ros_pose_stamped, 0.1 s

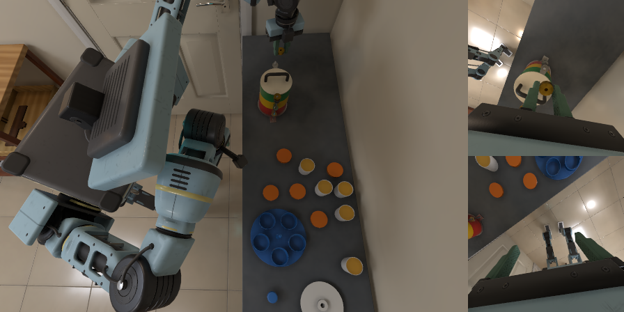R 361 57 294, 0 0 -100, 0 -100 0, 110. L 400 532 251, 0 -1 -100, 81 58 0, 26. Base. Camera 523 -122 943, -18 30 -94, 93 37 -6
right_pose: {position: {x: 0.3609, y: 0.0569, z: 0.2940}, orientation: {x: -1.000, y: 0.000, z: 0.000, w: 0.001}}
right_gripper: {position: 0.1100}
left_pose: {position: {x: 0.3996, y: 0.5322, z: 0.2511}, orientation: {x: 0.458, y: 0.889, z: -0.002, w: 0.002}}
left_gripper: {position: 0.0259}
base: {forward: 0.0000, left: 0.0000, turn_left: 0.000}

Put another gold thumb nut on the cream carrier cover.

right_pose: {position: {x: 0.3609, y: 0.0568, z: 0.2938}, orientation: {x: -1.000, y: 0.000, z: 0.000, w: 0.000}}
left_pose: {position: {x: 0.3870, y: 0.5401, z: 0.2427}, orientation: {x: 0.334, y: 0.943, z: 0.000, w: 0.000}}
left_gripper: {position: 0.0004}
base: {forward: -0.0001, left: 0.0000, turn_left: 0.000}
